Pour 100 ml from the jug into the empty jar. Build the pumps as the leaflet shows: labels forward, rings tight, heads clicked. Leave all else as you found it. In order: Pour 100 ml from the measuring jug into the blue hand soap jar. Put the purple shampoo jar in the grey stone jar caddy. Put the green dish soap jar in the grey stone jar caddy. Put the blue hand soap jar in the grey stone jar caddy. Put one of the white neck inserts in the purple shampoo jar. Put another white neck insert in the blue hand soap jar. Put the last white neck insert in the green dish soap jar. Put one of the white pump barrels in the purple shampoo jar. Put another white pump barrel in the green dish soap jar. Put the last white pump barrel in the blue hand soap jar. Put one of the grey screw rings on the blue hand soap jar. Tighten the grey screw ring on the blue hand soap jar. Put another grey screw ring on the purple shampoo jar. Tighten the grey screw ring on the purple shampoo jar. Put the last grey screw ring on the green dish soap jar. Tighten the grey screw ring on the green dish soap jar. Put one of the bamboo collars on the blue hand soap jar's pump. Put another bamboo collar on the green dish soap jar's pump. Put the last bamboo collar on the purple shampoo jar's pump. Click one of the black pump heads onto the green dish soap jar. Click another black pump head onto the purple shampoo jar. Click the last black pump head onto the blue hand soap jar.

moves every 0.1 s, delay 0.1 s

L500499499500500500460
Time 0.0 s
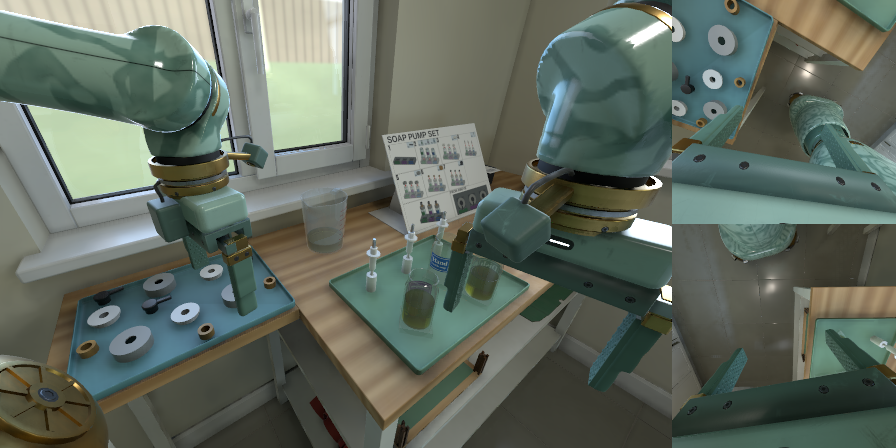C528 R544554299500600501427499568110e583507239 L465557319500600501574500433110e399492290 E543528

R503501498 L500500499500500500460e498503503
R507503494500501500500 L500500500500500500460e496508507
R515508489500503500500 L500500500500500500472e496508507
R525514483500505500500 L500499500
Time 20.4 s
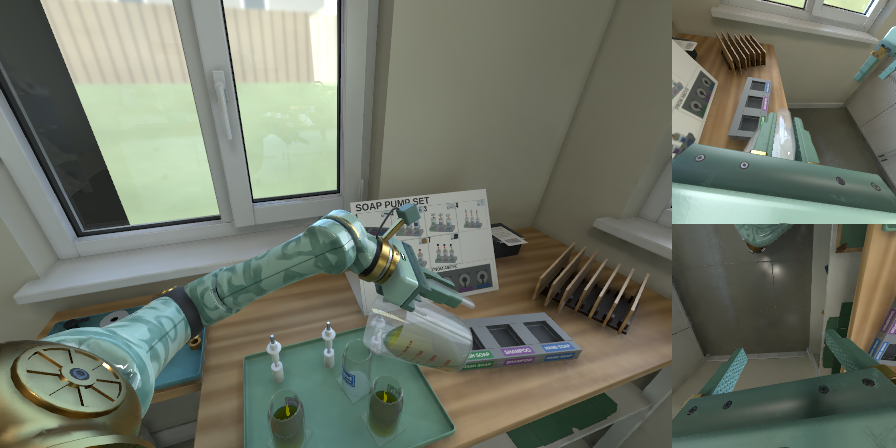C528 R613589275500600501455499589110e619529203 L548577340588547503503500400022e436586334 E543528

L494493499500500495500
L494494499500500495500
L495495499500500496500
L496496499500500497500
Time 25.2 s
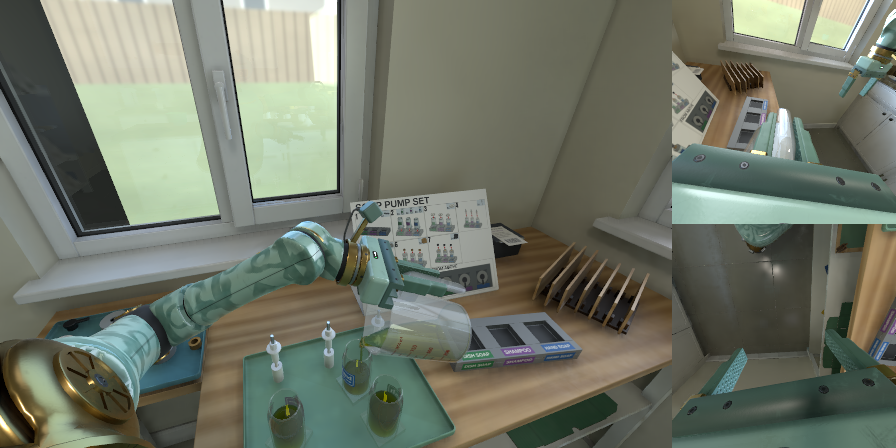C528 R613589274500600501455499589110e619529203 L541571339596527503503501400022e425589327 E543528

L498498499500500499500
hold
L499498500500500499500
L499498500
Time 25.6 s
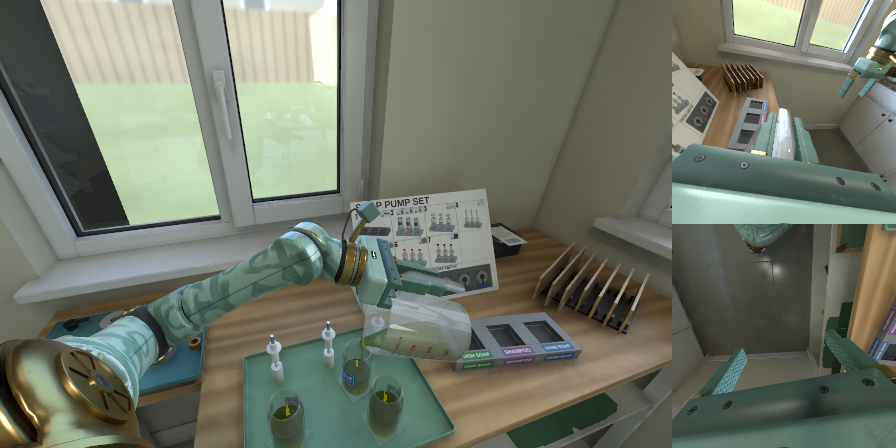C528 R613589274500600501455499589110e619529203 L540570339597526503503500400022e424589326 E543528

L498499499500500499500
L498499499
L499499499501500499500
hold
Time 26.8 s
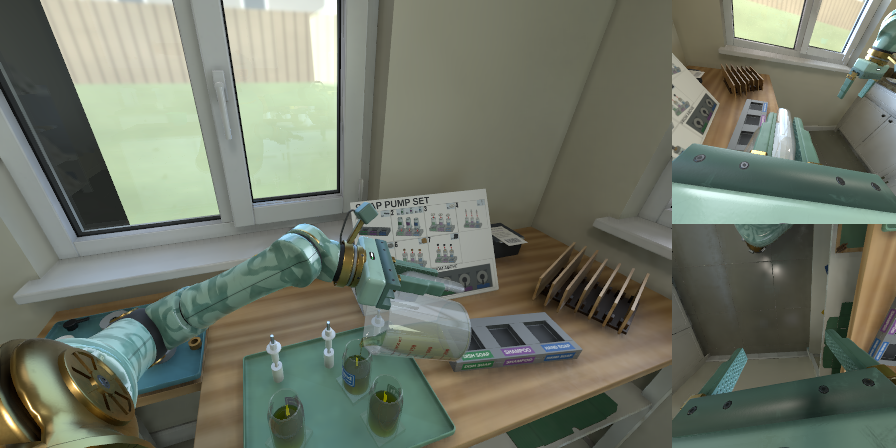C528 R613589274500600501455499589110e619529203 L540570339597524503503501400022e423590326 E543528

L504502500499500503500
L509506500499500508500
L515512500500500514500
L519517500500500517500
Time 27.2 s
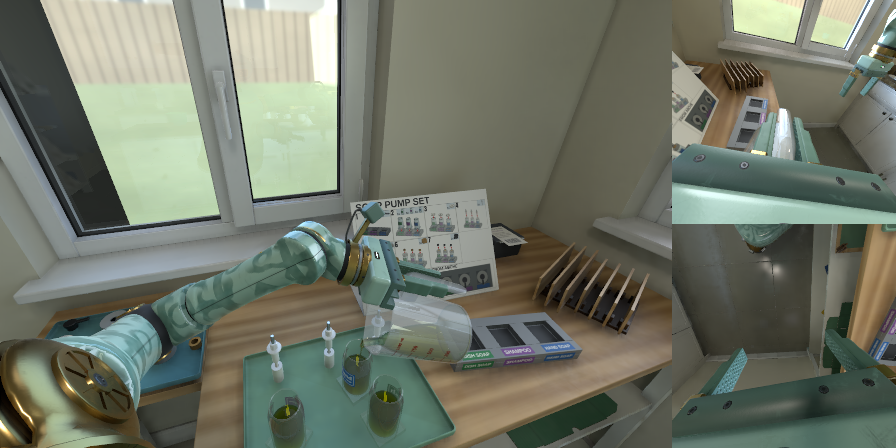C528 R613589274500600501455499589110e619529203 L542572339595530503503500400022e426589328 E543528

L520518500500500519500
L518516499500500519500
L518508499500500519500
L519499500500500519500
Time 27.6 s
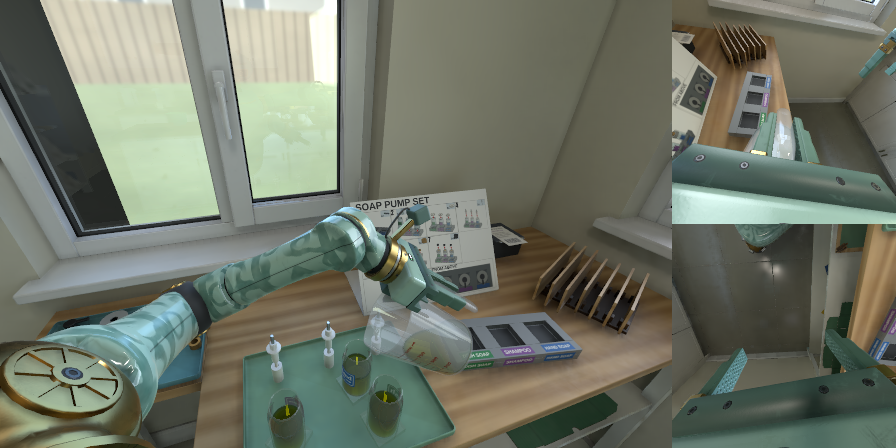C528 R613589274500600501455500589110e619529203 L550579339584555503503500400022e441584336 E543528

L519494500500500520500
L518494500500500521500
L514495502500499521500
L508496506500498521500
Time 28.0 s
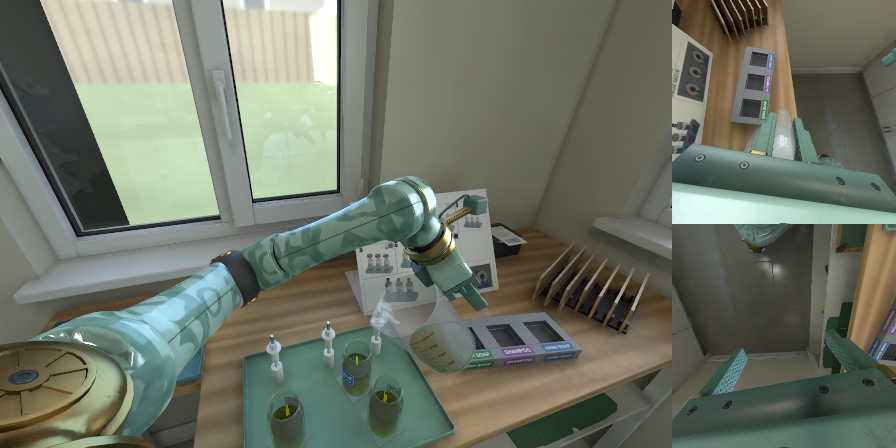C528 R613589274500600501455500589110e619529203 L559579340563577502503500400022e461572343 E543528

L495497514499496518500
L483498523498493515500
L472500531498491511500
L467501535498490507500
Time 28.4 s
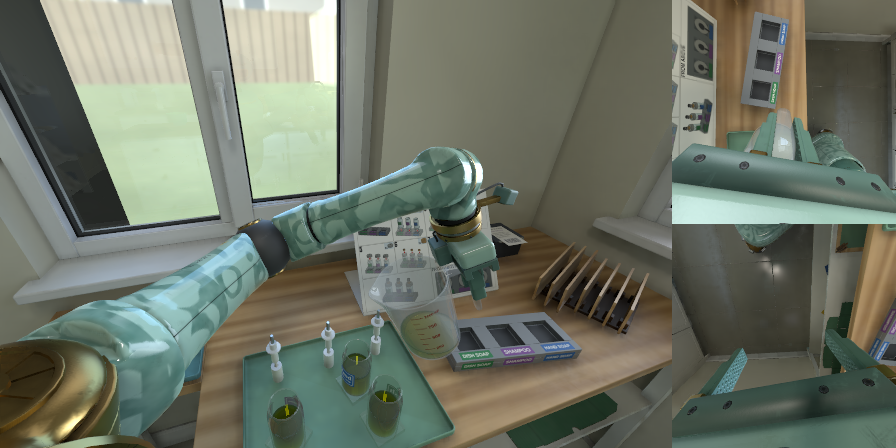C528 R613589275500600501455499589110e619529203 L557579345540592502510498400022e470559345 E543528

L465502535498489505500
L463501535498489505500
L463501535498490505500e478497502
L461503536499491506500
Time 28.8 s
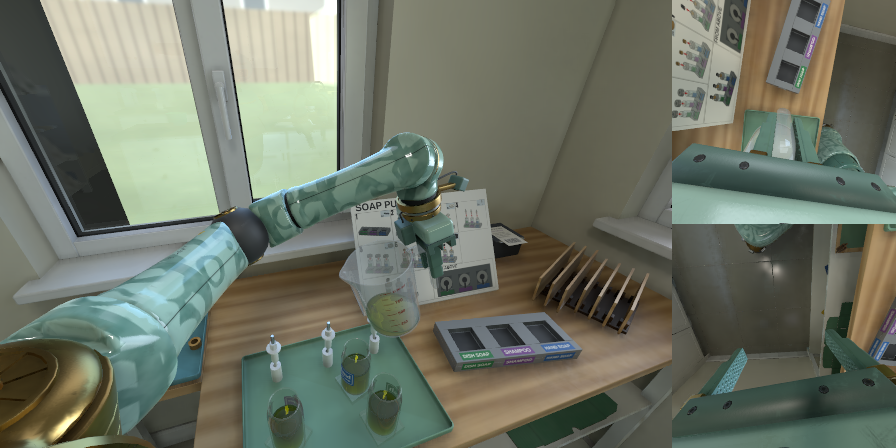C528 R613589274500600501455499589110e619529203 L545579358533594503524495403022e460556347 E543528

L461502534498490505500
L462501532498489505500
L462501532498489505500
L461501532498490505500
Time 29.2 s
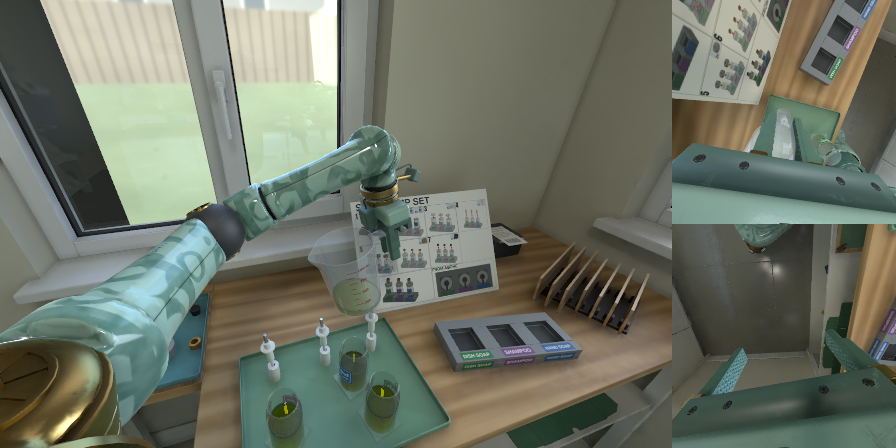C528 R613589274500600501455499589110e619529203 L527581375524597505540495408022e451554347 E543528

L460502531498490505500
L460502530498490506500
L460501529498490505500
L460500529498490505500
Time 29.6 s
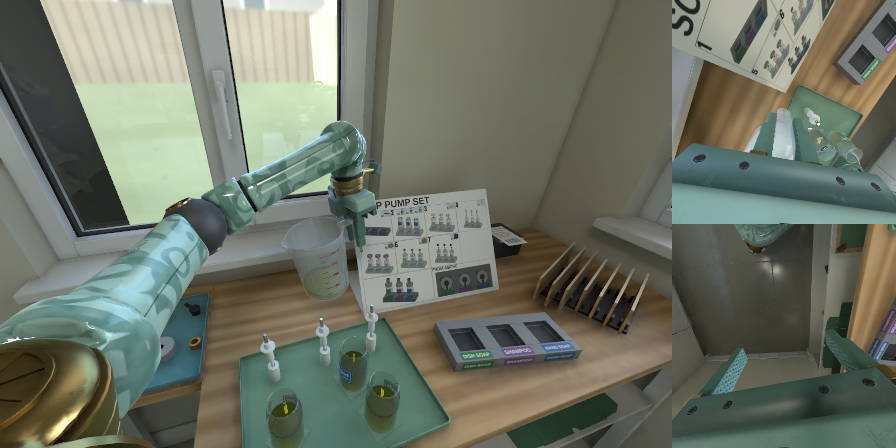C528 R613589274500600501455499589110e619529203 L510582389517598505553495416022e445552347 E543528

L459500529498490505500
L459501528499490505500
L458502528499490505500
L458503527498490505500
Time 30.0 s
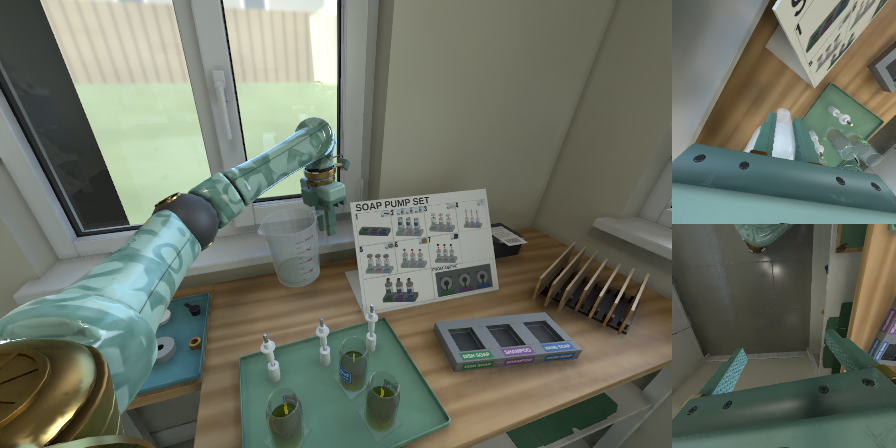C528 R613589274500600501455499589110e619529203 L492583401510599504565496424022e442550347 E543528

L462511523498491505500
L468520519499492504500
L480529512499495503500
L492534505
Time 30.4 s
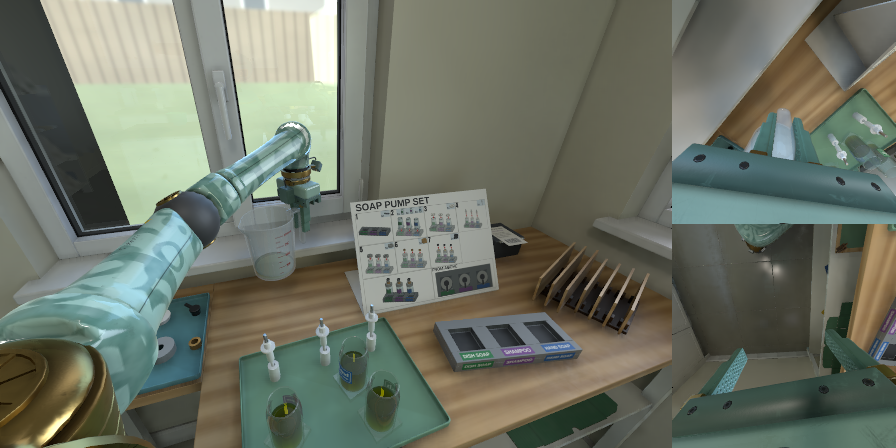C528 R613589274500600501455499589110e619529203 L476588412504600502575498434022e443550347 E543528

L499537501500499501500
L500537499
L500537499
L500536499
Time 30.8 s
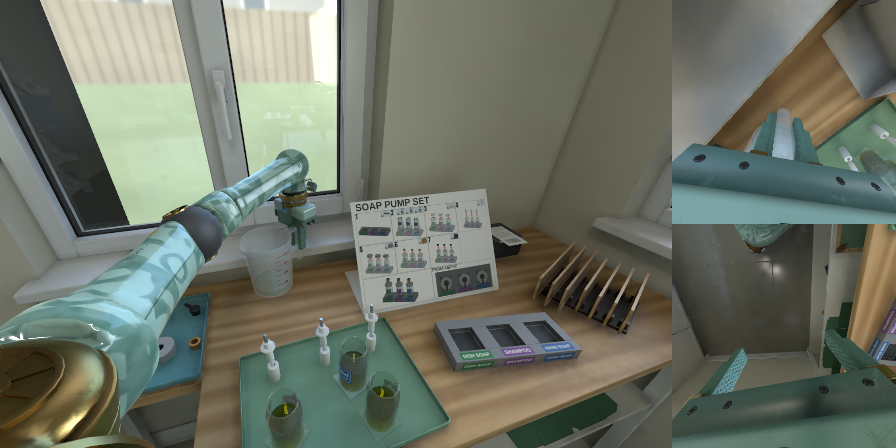C528 R613589274500600501455499589110e619529203 L474602413503600502577499436022e443556346 E543528

L500532499
L500525498
L500517498
L500509499
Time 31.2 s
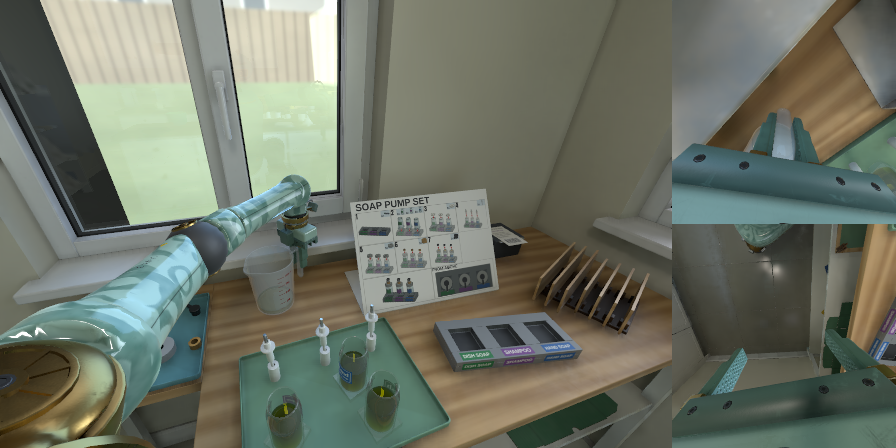C528 R613589274500600501455499589110e619529203 L474618413503600502577499436022e444562345 E543528

L499503499
hold
hold
hold
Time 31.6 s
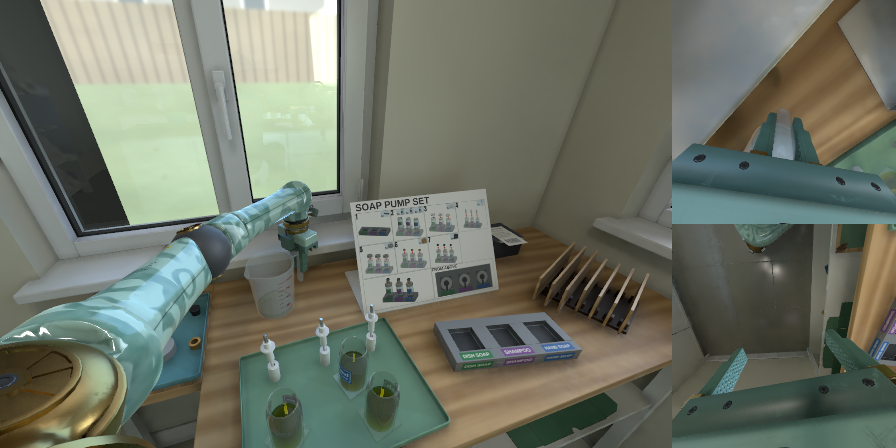C528 R613589275500600501455499589110e619529203 L474621413503600501577499436022e445563345 E543528

L500500500500500500524
hold
hold
hold
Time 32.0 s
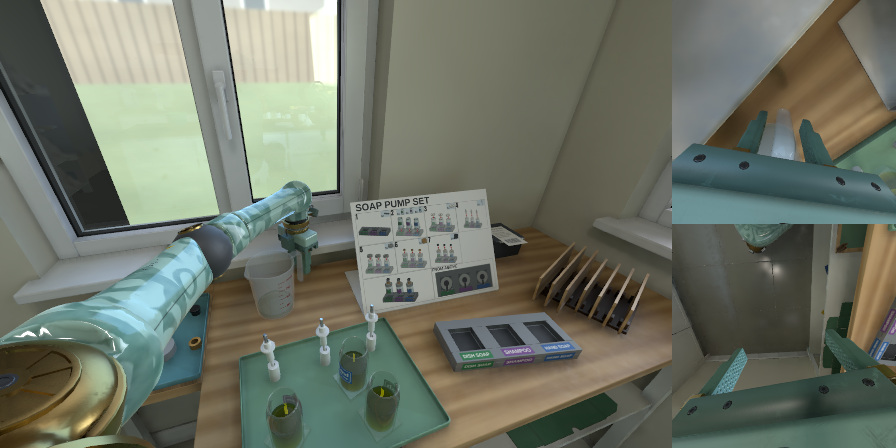C528 R613589275500600501455499589110e619529203 L474621413503600501577499436046e446563345 E543528

hold
hold
hold
hold
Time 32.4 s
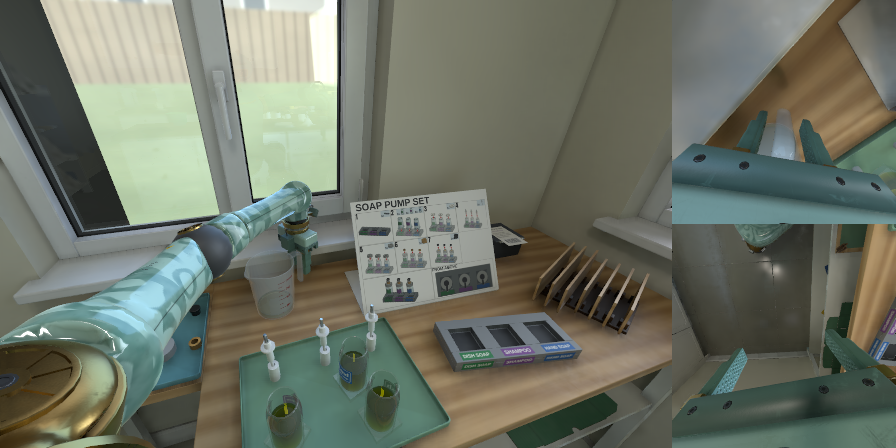C528 R613589275500600501455499589110e619529203 L474621413503600501577499436046e446563345 E543528

hold
R494501501500501500468 L500494499
R486502504500502500500 L500487499
R473505508500503500500 L499474500
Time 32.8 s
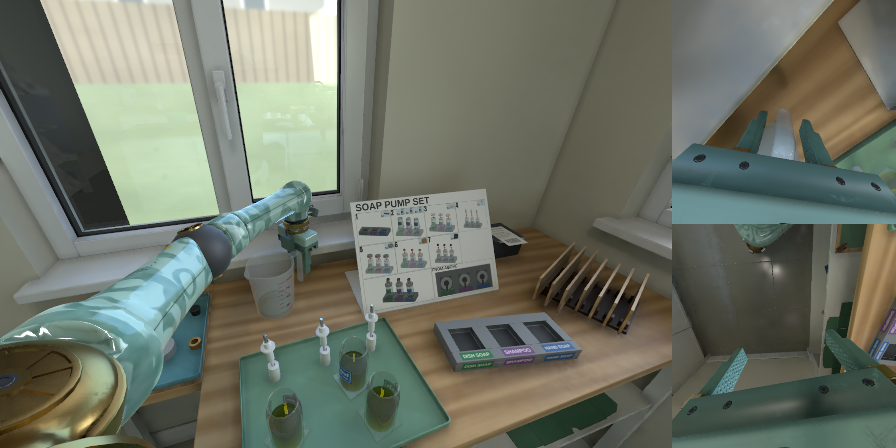C528 R613590275500600501455499590104e619529203 L474620413503600501577499436046e445563345 E543528

R461507511500504500500 L499463499
R451509514500506500500 L500454496
R444511517500507500500 L501450491500501500500
R442512517500507500500 L501456481
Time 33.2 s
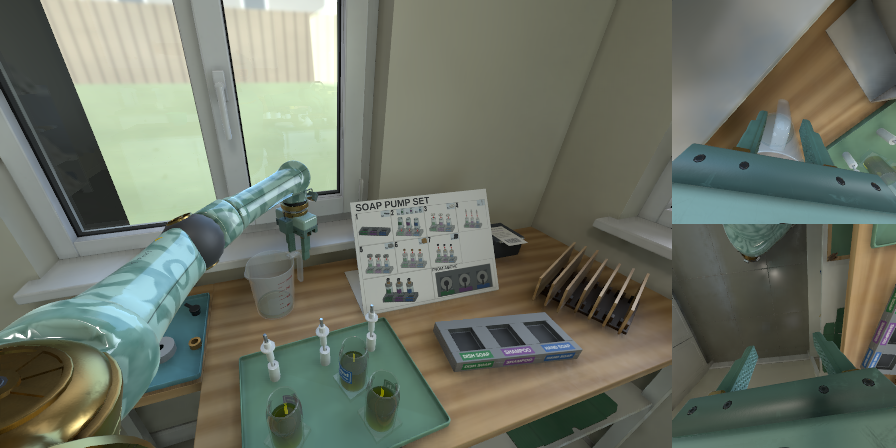C528 R600592279500600500460500592078e618530211 L474609413503600502577499436046e443558346 E543528

R442511517501507500500 L502466470
R441511517501507501500 L504476458
R441511518500507501500 L505485449499501500500
R441512517500507501500 L505492443
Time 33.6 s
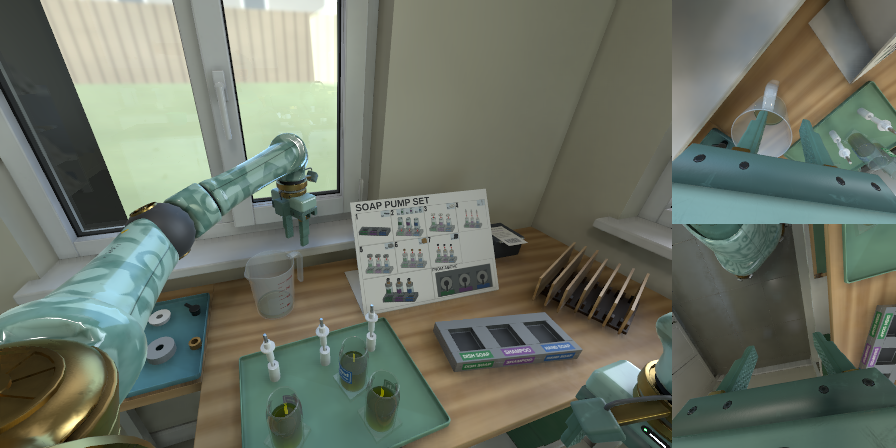C528 R572598287500600501471500596078e611534227 L475590401502600503576500435046e431553344 E543528

R443511517501507500500 L505495441498501500500
R448510515501507500500 L506495440498501500500
R456508513500506500500 L506495442
R470506509500504501500 L506496448499501500500
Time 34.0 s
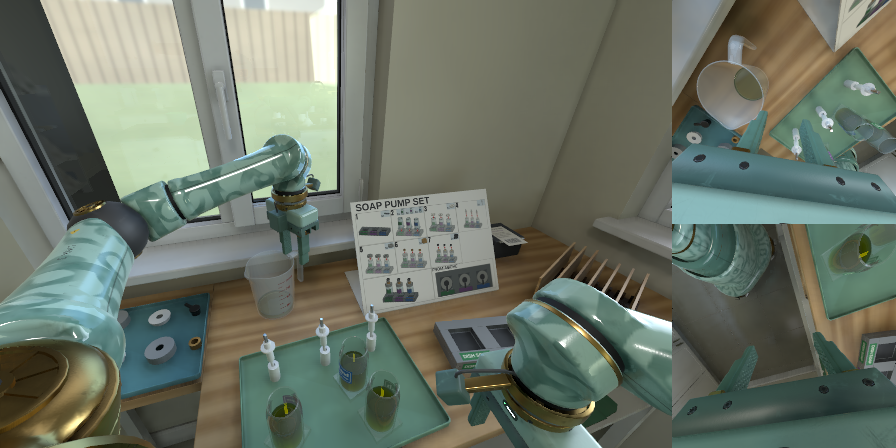C528 R548603294500600500481500598078e599538244 L478587376502600503575501434046e417550338 E543528

R481504506501502501500 L505496455
R492502502 L504497468498501500500
R498500501 L502498481
R500499500500500500500 L501500491
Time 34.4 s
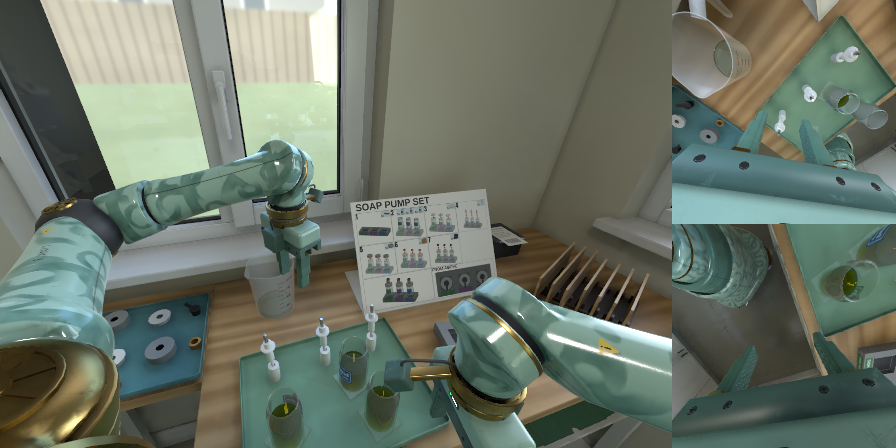C528 R539605297500600500485499599078e592540250 L480586358501600503574501433046e412548335 E543528

hold
hold
hold
hold
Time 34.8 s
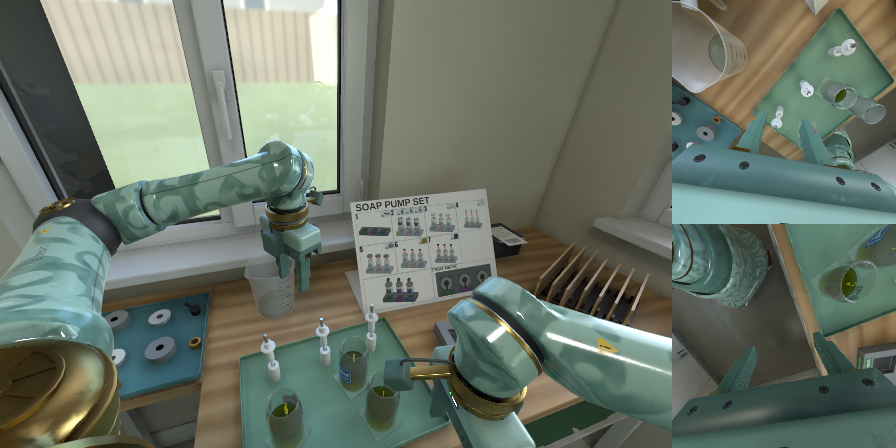C528 R539605297500600500486500599078e592540250 L480586356501600501574500433046e412547335 E543528

hold
hold
R501500499
hold
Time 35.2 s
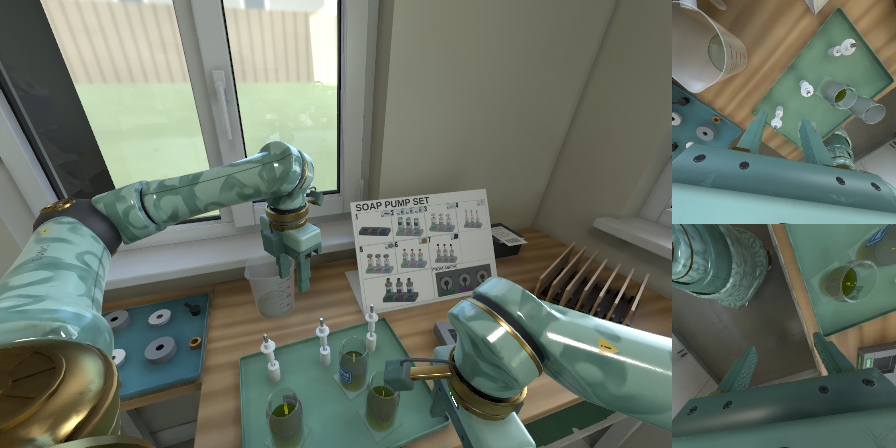C528 R539605297500600500485500599078e592540250 L480586356501600501574500433046e412547335 E543528

R500500500
hold
hold
B501499506
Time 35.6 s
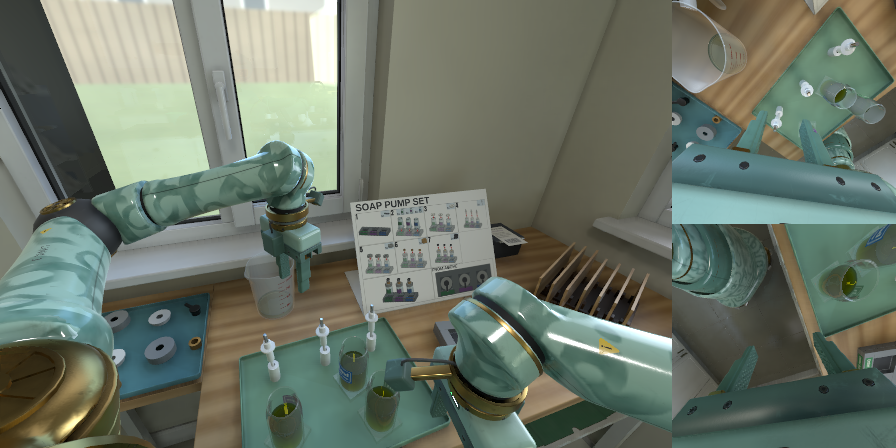C528 R539605297500600500485500599078e592540250 L480586356501600501574500433046e412547335 E543528

B501498516
B502497528
B504496538
B505495548
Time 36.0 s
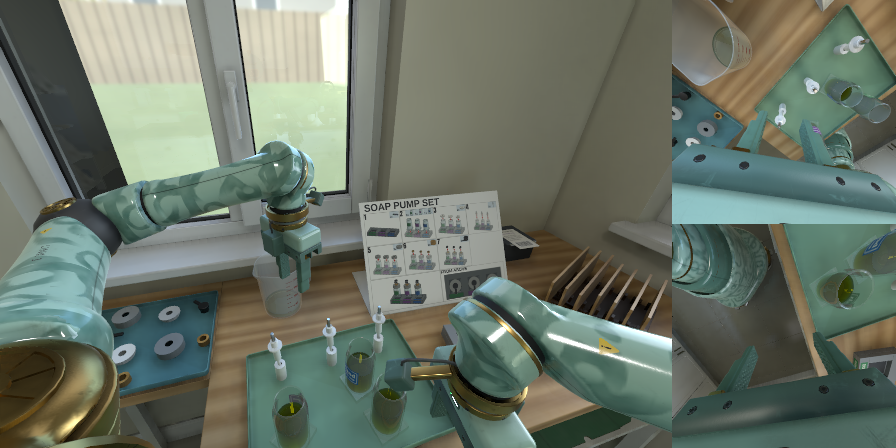C528 R539605297500600500485500599078e592540251 L480586356501600501574500433046e411547334 E543528

B505494557
B506493565
B507492572
B507492575
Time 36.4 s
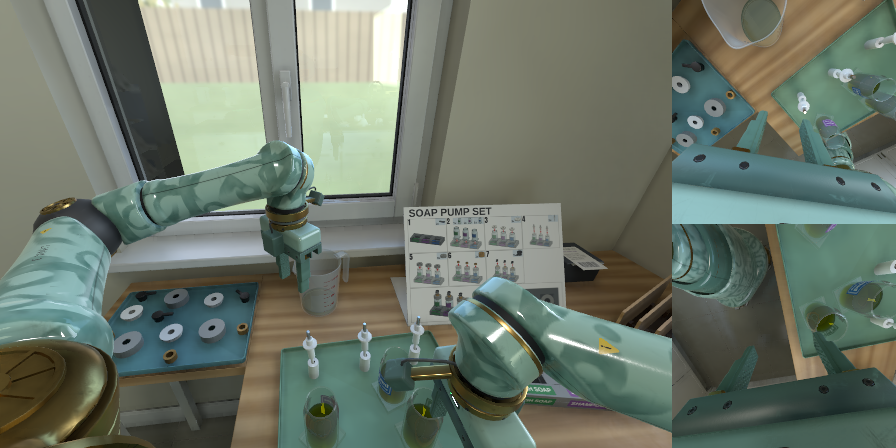C528 R539605297500600500485500599078e592540250 L480586356501600501574500433046e412547335 E543528

B507492578
B508492579
B508492579
B507492576
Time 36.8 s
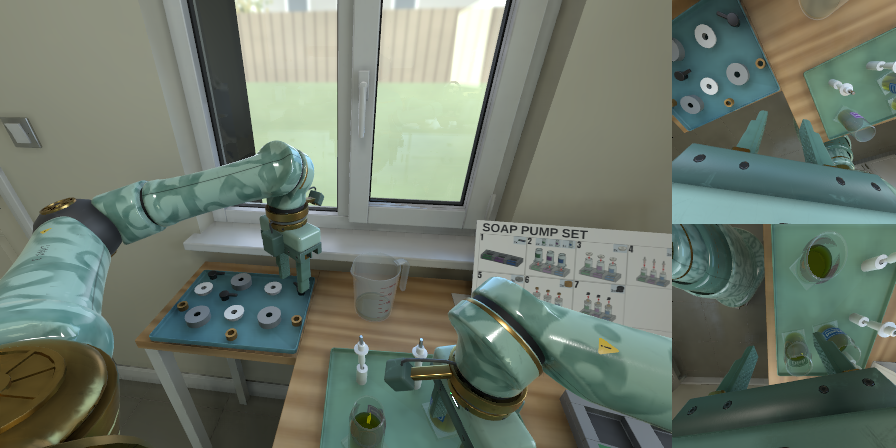C528 R539605297500600500485500599078e592540250 L480586356501600501574500433046e412548335 E543528

B506492572
B506493567
B506494558
B505495549
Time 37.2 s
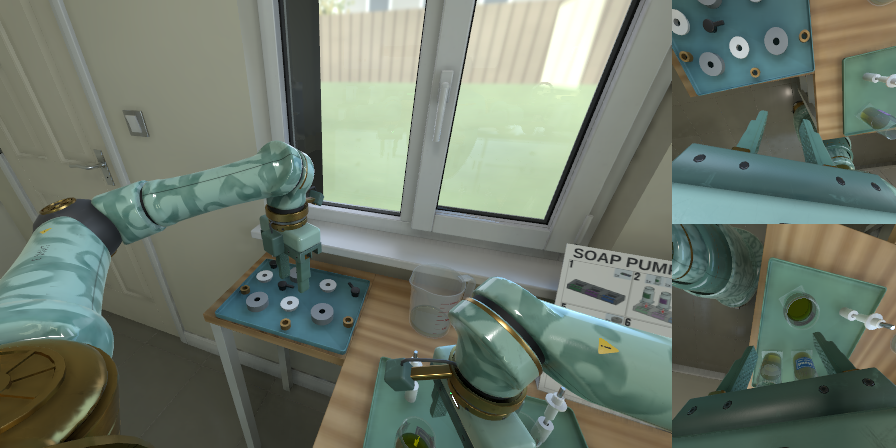C528 R539605297500600500485500599078e592540252 L480586356501600501574500433046e410547333 E543528

B504495540
B503497530
B501498518
hold
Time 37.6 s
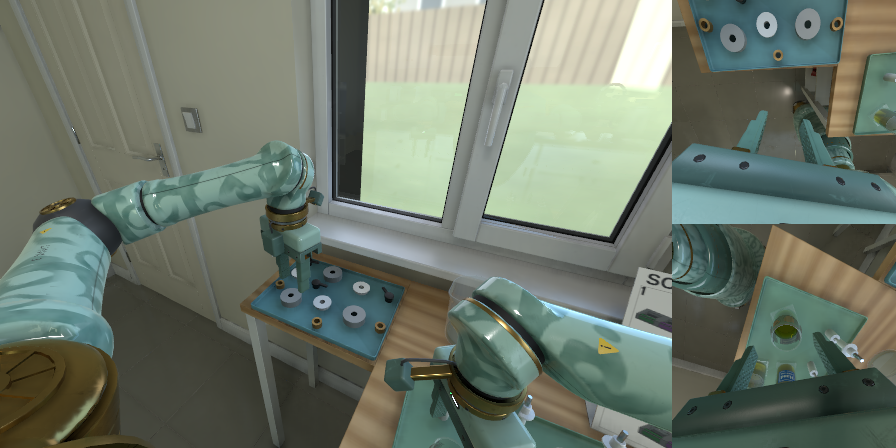C528 R539605297500600500485500599078e592540251 L480586356501600501574500433046e411547334 E543528

hold
hold
hold
hold
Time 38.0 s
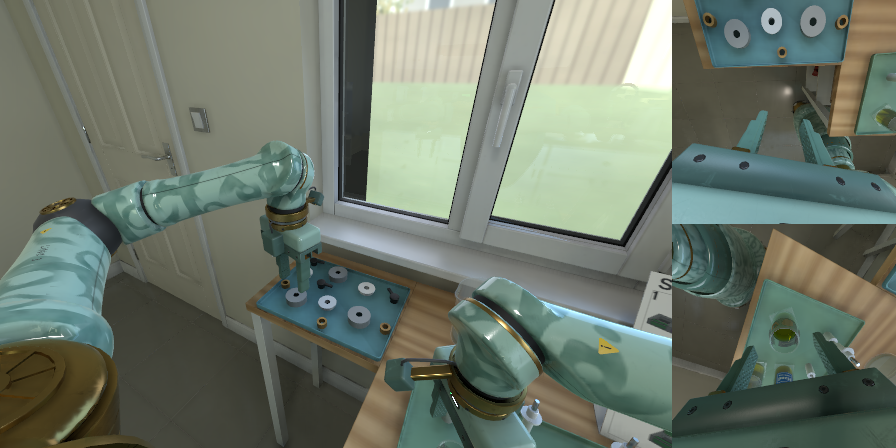C528 R539605297500600500485499599078e592540250 L480586356501600501574500433046e412548335 E543528

hold
hold
hold
hold
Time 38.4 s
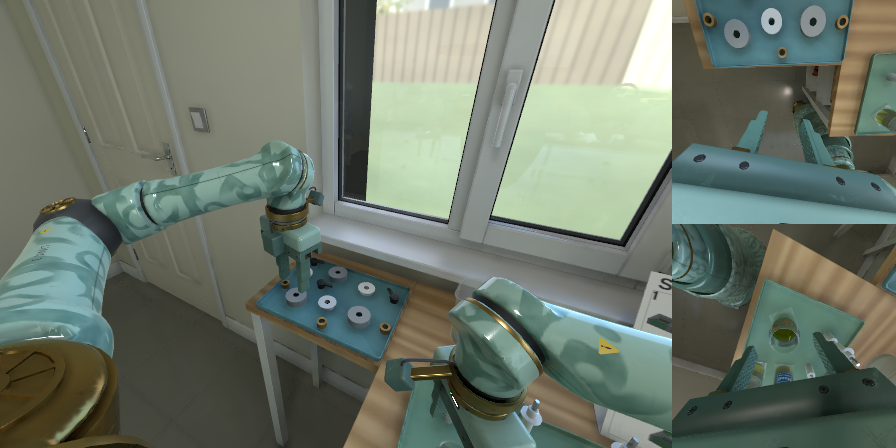C528 R539605297500600500485500599078e592540250 L480586356501600501574500433046e412547335 E543528

hold
E493501
E472504
E441508
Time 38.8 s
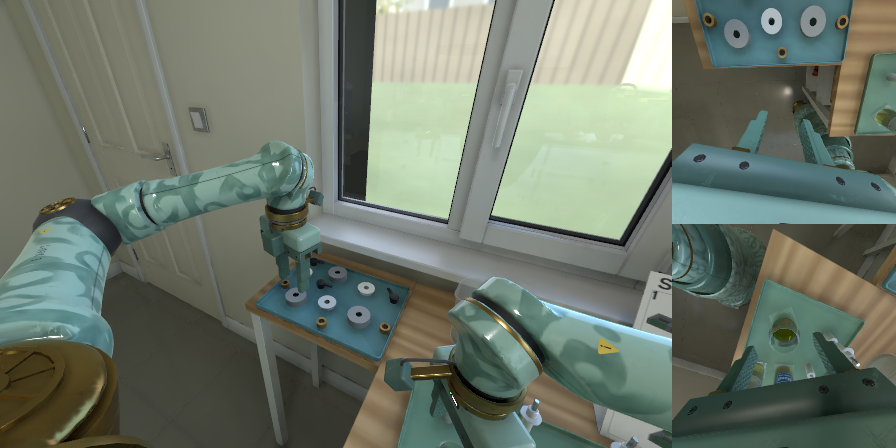C528 R538605298500600500485500599078e592540250 L479586356501600501574500433046e412547335 E543528

E408512
E379516
E359518
E351519
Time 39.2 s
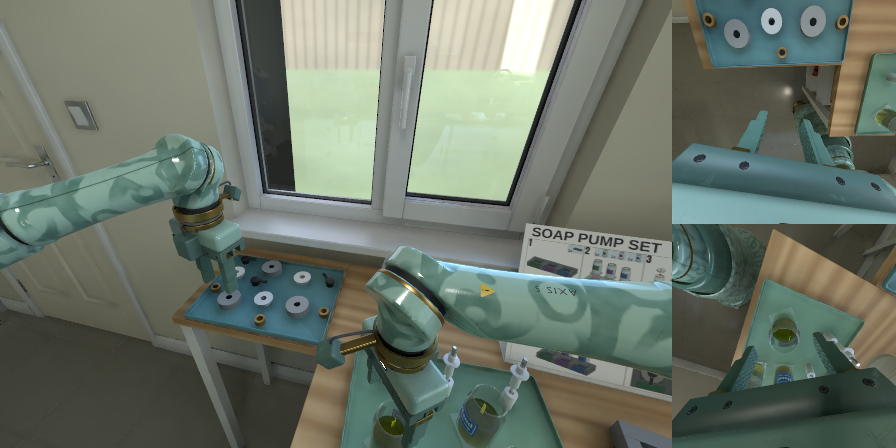C531 R515604306500600500454500589078e581539279 L440585342501600502592500461046e383547301 E524531

E357519
E373517
E400513
E435508
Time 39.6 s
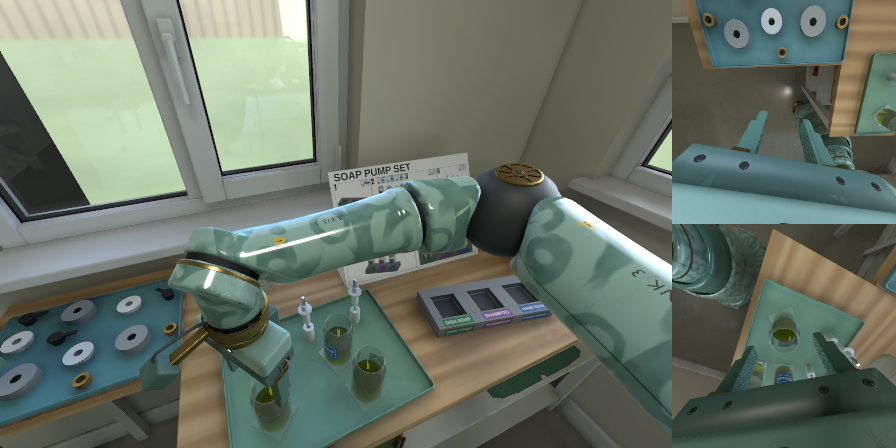C535 R469602301499600500411500546078e538538316 L387584287500600502598500521046e364545220 E489536

hold
hold
hold
hold
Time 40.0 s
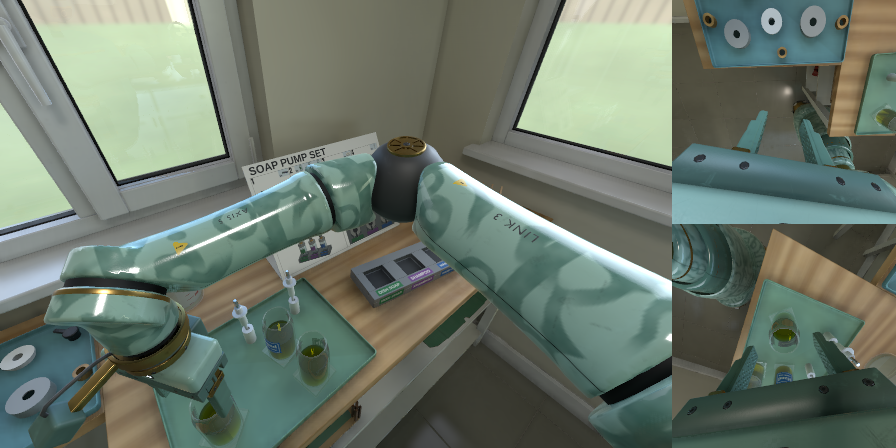C537 R454602292499600500403500525078e519537323 L377583261499600502591500542046e370545190 E476537

hold
hold
R501504502
R502510504
